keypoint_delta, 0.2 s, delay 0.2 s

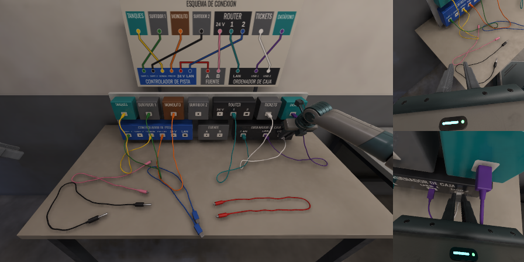R 449 520 673, 0 84 54, 100 0 0, 16. L -554 346 365, 33 82 47, 82 0 -57, 29. Base. Head 0 36. Camera 591, 0 59 81, 100 0 0

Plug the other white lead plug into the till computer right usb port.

R501500500486501500514501500 L500501502500500500500500500 B501500501
